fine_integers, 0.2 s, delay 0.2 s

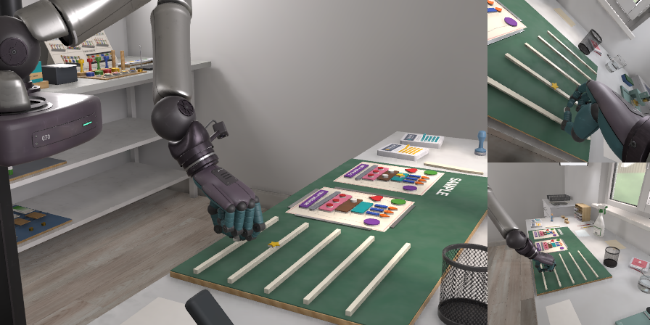R 483 38 788, 0 0 -100, 99 -17 0, 2, tips 18 33 107, 19 57 108, 7 44 66, -9 40 59, -21 40 54. Camera 871 -883 1216, -36 89 -28, 93 37 -1
48305,3776,78843,24006,20262,23,212,1777,3333,10655,1874,5716,10812,667,4373,6640,-945,3999,5897,-2140,4023,5366

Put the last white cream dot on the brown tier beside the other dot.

52998,14222,78911,23993,20258,19,0,1768,3626,10441,1952,5251,10571,668,4474,6478,-1010,4266,5704,-2154,4163,5170
